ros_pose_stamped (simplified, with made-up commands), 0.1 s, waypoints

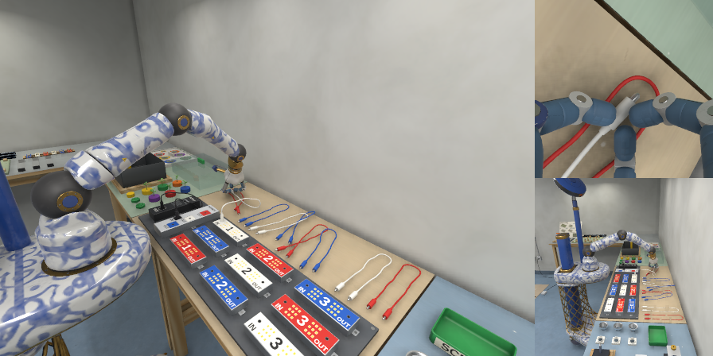R 679 230 19, 17 45 -88, 97 7 23, 13, tips 0 -16 132, 12 7 132, -11 8 133. Base. Camera 53 -718 538, 62 69 -37, 75 -66 1
pose: {position: {x: 0.6787, y: 0.2300, z: 0.0195}, orientation: {x: -0.640, y: -0.727, z: -0.233, w: 0.088}}
gripper: {position: 0.0127}
thumb: {thumb_x: 0.0000, thumb_y: -0.0156, thumb_z: 0.1324}
index: {index_x: 0.0117, index_y: 0.0067, index_z: 0.1318}
middle: {middle_x: -0.0115, middle_y: 0.0078, middle_z: 0.1326}
base: {forward: 0.0000, left: 0.0000, turn_left: 0.000}

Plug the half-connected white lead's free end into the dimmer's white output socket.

pose: {position: {x: 0.6779, y: 0.2296, z: 0.0302}, orientation: {x: -0.640, y: -0.727, z: -0.232, w: 0.089}}
gripper: {position: 0.0225}
thumb: {thumb_x: 0.0000, thumb_y: -0.0190, thumb_z: 0.1327}
index: {index_x: 0.0163, index_y: 0.0094, index_z: 0.1325}
middle: {middle_x: -0.0181, middle_y: 0.0097, middle_z: 0.1331}
base: {forward: -0.0001, left: 0.0000, turn_left: 0.000}
